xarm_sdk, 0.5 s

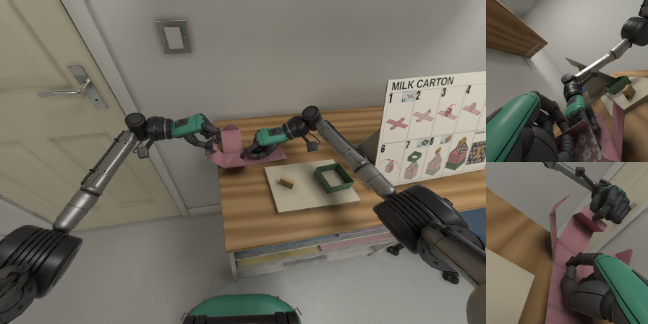R 568 -68 -11, 1 30 -95, -1 95 30, 0, tips 32 78 94, 28 109 122, 5 40 64, -10 38 59, -22 37 55. L 551 63 80, 6 -68 -73, -9 72 -69, 0, tips 18 -39 105, 20 -52 108, 7 -45 63, -10 -43 56, -22 -41 51. Base. Head -2 41. Camera 138 -2 449, 67 -2 -74, -3 -100 0
right.set_servo_cartesian([567.7, -68.1, -10.5, 162.3, 0.7, -179.4])
right.set_gripper_position(0)
right.move_thumb(32.4, 78.5, 94.4)
right.move_index(28.3, 109.1, 121.5)
right.move_middle(5.4, 40.1, 63.6)
right.move_ring(-9.8, 37.8, 58.7)
right.move_little(-22.1, 37.3, 55.0)
left.set_servo_cartesian([550.6, 62.7, 80.0, -136.7, -0.8, -173.8])
left.set_gripper_position(0)
left.move_thumb(18.1, -39.3, 105.4)
left.move_index(20.0, -51.6, 107.9)
left.move_middle(6.6, -45.1, 62.8)
left.move_ring(-10.1, -43.4, 55.7)
left.move_little(-21.7, -41.5, 51.0)
base.move(0.0, 0.0, 0.0)
head.move(-1.7, 40.6)

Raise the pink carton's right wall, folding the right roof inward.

right.set_servo_cartesian([568.2, -69.1, -19.4, 164.1, 0.7, -179.5])
right.move_thumb(32.5, 77.9, 95.0)
right.move_index(27.6, 99.0, 124.3)
right.move_middle(5.4, 40.2, 64.1)
right.move_ring(-9.8, 37.9, 58.6)
right.move_little(-21.9, 37.3, 54.9)
left.set_servo_cartesian([551.6, 53.5, 86.6, -145.2, -1.0, -174.1])
left.set_gripper_position(3)
left.move_thumb(20.2, -46.4, 102.4)
left.move_index(21.0, -43.7, 102.0)
left.move_middle(6.6, -44.6, 63.2)
left.move_ring(-10.3, -43.7, 55.4)
left.move_little(-21.3, -41.5, 51.1)
base.move(0.1, -0.1, 0.0)
head.move(-1.9, 40.6)
